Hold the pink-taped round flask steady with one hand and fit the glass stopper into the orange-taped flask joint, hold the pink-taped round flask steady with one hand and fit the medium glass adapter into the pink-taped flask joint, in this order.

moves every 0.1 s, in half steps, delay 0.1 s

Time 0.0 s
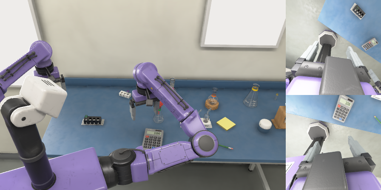C538 R505692454500600500593500536094e556679402 L407675465500600500593500536094e377632387

hold
R500494500 L500494500
R500480500e500480500 L500480500e500482500
R500462500e500462500 L500462500e500464500
R499448498e500448500 L499448498e500448500
R499446498e500446500 L499446498e500444500
R499454498e500454500 L499456498e500450500
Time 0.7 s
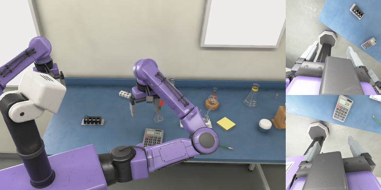C538 R505687454500600500593500536094e556674402 L407670465500600500593500536094e377627387

hold
hold
hold
hold
hold
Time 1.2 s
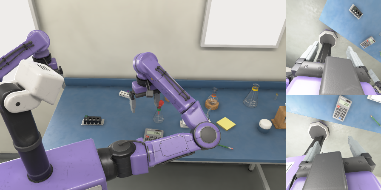C538 R505681454500600500593500536094e556668402 L407665465500600500593500536094e377621387

hold
Le493502504
Le482506508
Le471510514
Le470510515
hold
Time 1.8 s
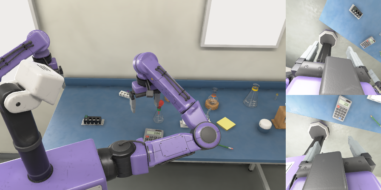C538 R505681454500600500593500536094e556668402 L407665465500600500593500536094e375622388

hold
hold
hold
B500500499
B500500494
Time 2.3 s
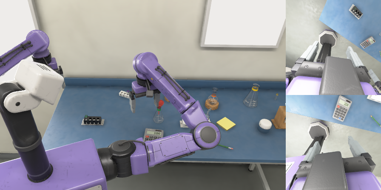C538 R505681454500600500593500536094e556668402 L407665465500600500593500536094e372623389

B500500484
B500500472
L504498500 B500500462
R503500498 B500500453
R503500498 B500500444
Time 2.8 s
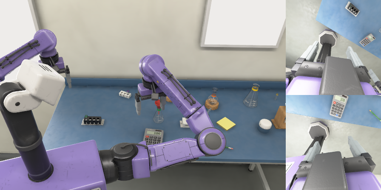C538 R513681448500600500596500529094e560668393 L415665467500600500596500529094e376623394

B500500437
B500500431
L502500499 B500500426
B500500422
R501500497 B500500420
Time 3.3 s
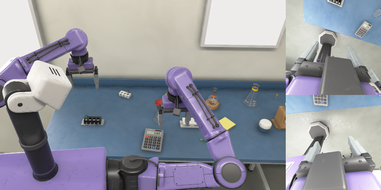C538 R535681426500600500600500505094e567668361 L445665468500600500600500505094e389623407

B500500420
B500500421
B500500424
B500500428
B500500433
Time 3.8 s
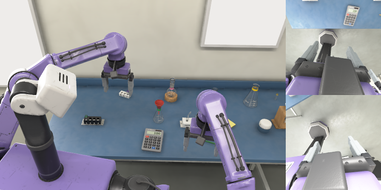C538 R555681393500600500597500475094e566668321 L481665459500600500597500476094e409623418

B500500440
B500500448
R499498503 B500500457
L497498502 B500500466
B500500477
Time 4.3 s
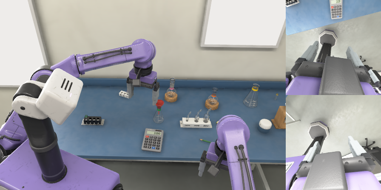C538 R562681366500600500589500455094e557668294 L504665447500600500590500455094e425623421

R498500504 L497500502 B500500488
L495500503 B503500498
R498500504 B511500504
B522500509
B534500513
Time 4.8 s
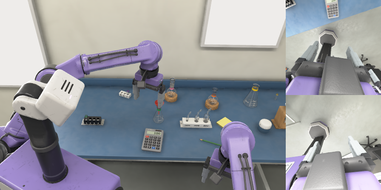C538 R563681362500600501587500451094e556668291 L508664445500600500588500452094e429622423

L506506510 B545501516
B553501519
B559501520
B563501521
R498500501 L498500501 B565501523
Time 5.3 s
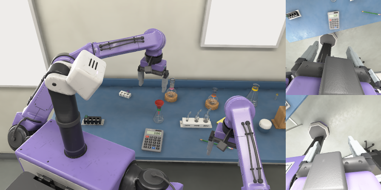C538 R574681393500600500590500457094e571668320 L514665472500600500590500457094e435622445

B565501523
R499500503 L499500503 B562501522
B557501520
B549501517
B540501514
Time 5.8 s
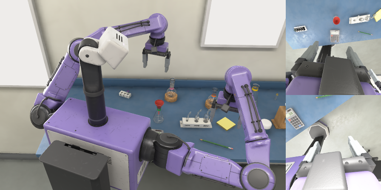C538 R585681435500600500593500464094e588668362 L519665509500600500594500465094e442623475

B529501510
B517500505
R498498492 B506500500
hold
hold
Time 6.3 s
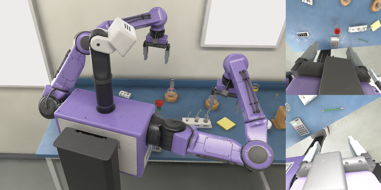C538 R588681452500600500595500467094e594668379 L520665524500600500595500468094e445623487

hold
L500502504
hold
hold
hold
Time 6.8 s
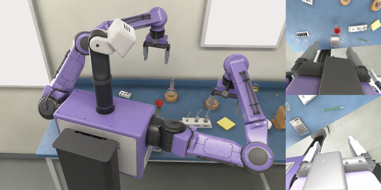C538 R588681451500600500594500467094e593668378 L520665523500600500595500468094e445623487

hold
hold
hold
R494502517502500499460 L502512511504504495466
R487506538502500499460 L505526520508510490500
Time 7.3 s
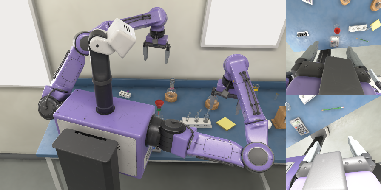C538 R588681451500600500595500467094e593668378 L520665523500600500595500468094e445623487

R478510566504498500473 L509542532514516485500
R469514594506498499500 L512554544518520480500
R464518616508496498500e535526616 L513562550521522476500e474492511
R460518625510496497500 L514566552523524473500e452496525
R457516632511496496500 L515566549523526473500e452500533
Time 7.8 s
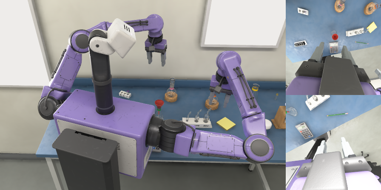C538 R584684464500600503595501468050e599672393 L521673529511599509591494458060e440621489

R454516636511496496500e510494619 L514564548523526473500e454506536
R453518634511498496500e503490612 L515564549523526473500e462510534
R457518632511498496500e494490608 L515566549523524473500e465514532
R458518631512496497500e487498609 L517564548523524473500e469518534
R458520631512496497500e479508612 L516564546524524474500e472522535
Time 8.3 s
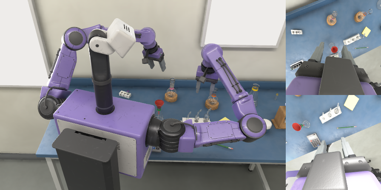C538 R575687489502600508595500470050e601671417 L524686539529594520581487443060e431623495

R458520631512496497500e474516610 L516564546524524474500
R457520632512498497500e464522613 L516564546523526473500
R457520632512498497500e456522611 L514564548523526473500
R457520632512496497500e450524608 L515564545523526473500
R458520631511496496500e440526604 L516562546523524473500e490530527
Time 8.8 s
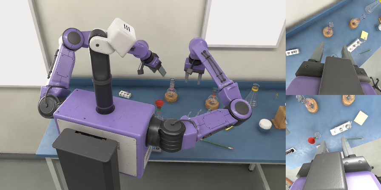C538 R566692518504599516596501472050e595674441 L528700549552581528565485426060e426628503

R458520631511496496500e433524599 L515564545522524474500e494550541
R460520630511498496500e425524594 L516568546523524475500e492564546
R458522631512498497500e418520590 L517570548524524474500e489582553
R458526631514496496500e414518583 L519572544523524473500
R461536627514496496500e413512574 L520568539523524473500
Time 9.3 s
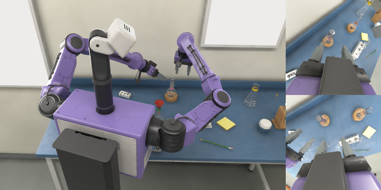C538 R557696545505597522597501474050e580678462 L531714559570565529548488413060e424640512

R464554613513496495500e419520559 L526566529522524474500
R472570595513496495500e435524543 L527560523522524474500
R481576567513498495500e460532523 L522554522523520475500
R489570541511498496500e483532507 L513546522519516477500
R496552521e496528498 L505534520516512484500
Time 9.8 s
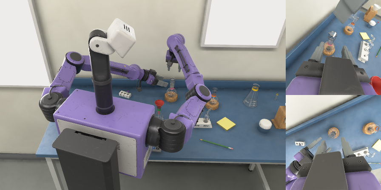C538 R550706566507596529597500477050e564682473 L537726564584548524531494405060e417671522

R501532506506498499500 L501524513509508488500
hold
R502506499
hold
L500502500
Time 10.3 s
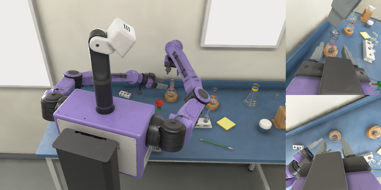C538 R549714570508594533597500478050e564685473 L538731567590538522523500403060e414693521

hold
hold
hold
R500512500500506500500 L513504502502500499486
R501528502501512502500 L526510505
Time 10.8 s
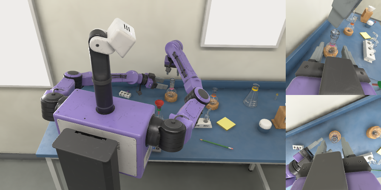C538 R549715570508594533597500478050e564686473 L538732567590538522524499403060e414693521

R501546502501516502500 L545518511
R503554501501514502500 L559522514
R502554499500510500500e498526497 L559522514
R502548499e498524497 L551520512501498502500
R497534499e496520498 L535514508
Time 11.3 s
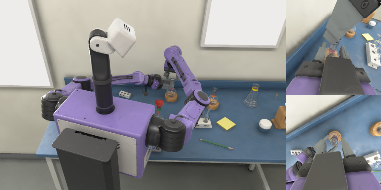C538 R549724570510594533595500469050e564689472 L548735569590537522523500403046e425699518

R497522499 L521510504
L511504503
R500504500
hold
hold
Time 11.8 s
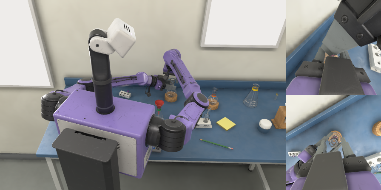C538 R549728570511594533595500469050e564691472 L552737570590538522524501403046e431700516

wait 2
R500500500500500500460 L500500500500500500460
R500500500500500500460 L500500500500500500460
R500500500500500500460 L500500500500500500461
R497500499500500500490
R497494499500500500490
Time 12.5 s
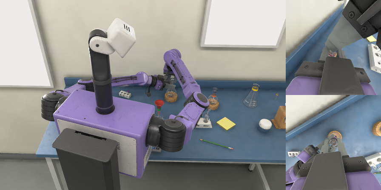C538 R549728570511594533595500469027e564691472 L552737570590538523524501403027e432700515

R499484498500500500490
R500464500
R500440500
R505420497e498468508
R516406495500502500500
R541410487500504500500
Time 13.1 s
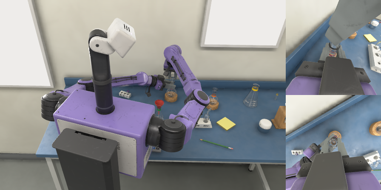C538 R549720570511594533595500469027e564687473 L552737570590538523524501403027e432700516

R578432475500506500500
R609462464498506501500e552488465
R627484460498506501500e561488458
R635498458e561496450
R635502458500504500500e559496450
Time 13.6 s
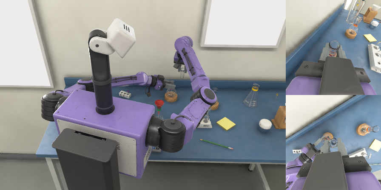C538 R565707565511594532594501465027e571682469 L552737570590538523524501403027e432701516

R634504456500506500500e552498451
R634504456500506500500e544500456
R634504456499506498500e538496457
R633504457499506498500e533488465
R615514463
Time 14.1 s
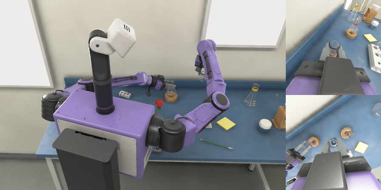C538 R593708556512594532593501462027e582681459 L552737570590538523524501403027e431700516

R586530473502504499500
R551538484
R525534492500502500500
R508522498
hold
